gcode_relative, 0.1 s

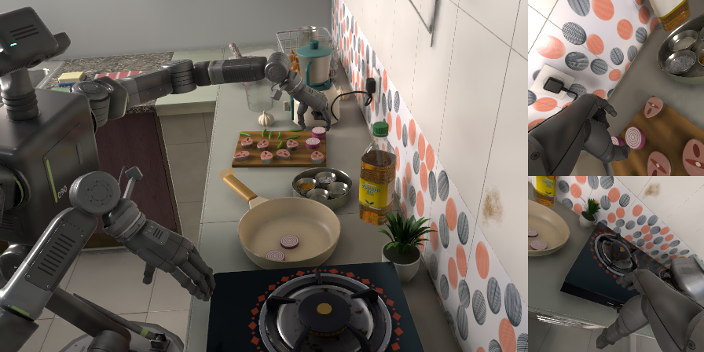R 434 -244 985, 0 0 -100, 100 0 0, 96, tips 15 -12 123, 21 106 124, 4 106 125, -13 107 122, -28 104 102. L 583 549 889, 1 17 -98, -100 9 0, 39, tips 15 -10 124, 15 -84 126, 7 -44 74, -10 -40 66, -21 -39 60. Base. Camera 763 -859 1631, -21 81 -54, 98 20 -7

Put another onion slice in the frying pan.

T2 G91 G1 X1.2 Y18.0 Z-4.1 A0.3 B0.2 C0.5 S38.8
